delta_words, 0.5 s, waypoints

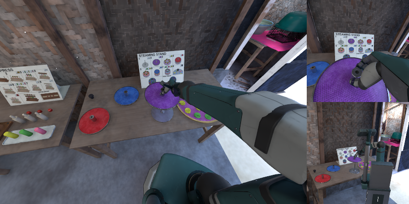R 58 456 431, -51 84 21, 39 0 92, 24, tips 16 26 124, 21 64 125, 4 67 125. Base. Head 24 53. Camera 709, 0 80 60, 100 0 0

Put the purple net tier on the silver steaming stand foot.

R right 13 down 5 away 2 cw 1 close 15t502518495i499488496m500493498 B500500500
